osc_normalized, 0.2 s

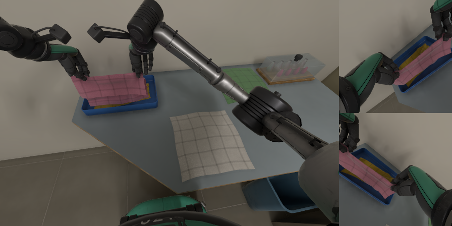R 550 32 168, -1 8 -100, 99 14 0, 0, tips 16 42 125, 25 52 126, 5 50 126, -13 47 122, -28 49 109. L 546 216 170, -1 -9 -100, -99 14 0, 0, tips 16 -45 122, 20 -58 125, 4 -54 124, -12 -52 122, -28 -54 109. Base. Head -9 46. Camera 131 -12 471, 60 -10 -80, -15 -99 2

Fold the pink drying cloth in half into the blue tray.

[0.001, 0.000, -0.008, 0.000, 0.000, 0.000, 1.00, 0.000, 0.000, 0.000, 0.000, 0.000, 0.000, 0.000, 0.000, 0.000, 0.000, 0.000, 0.000, 0.000, 0.000, 0.000, -0.003, -0.002, -0.007, 0.000, 0.000, 0.000, 0.99, 0.000, 0.000, 0.000, 0.000, 0.000, 0.000, 0.000, 0.000, 0.000, 0.000, 0.000, 0.000, 0.000, 0.000, 0.000, 0.000, 0.000, 0.000, 0.000, 0.000]
